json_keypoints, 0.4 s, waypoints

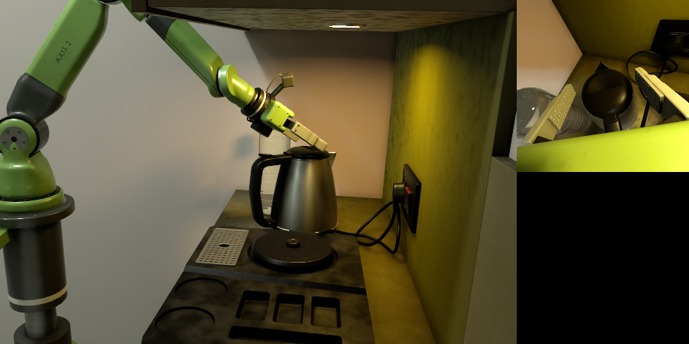R 567 105 206, 78 31 -55, 36 -93 -1, 103. Camera 401 -932 411, 6 96 -26, 100 -5 2
{"arm": {"points": [473.7, 68.0, 272.3, 544.6, 162.1, 206.7, 589.3, 47.2, 205.9]}}

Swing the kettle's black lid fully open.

{"arm": {"points": [474.8, 68.2, 256.6, 543.3, 164.2, 190.9, 590.9, 50.0, 190.2]}}
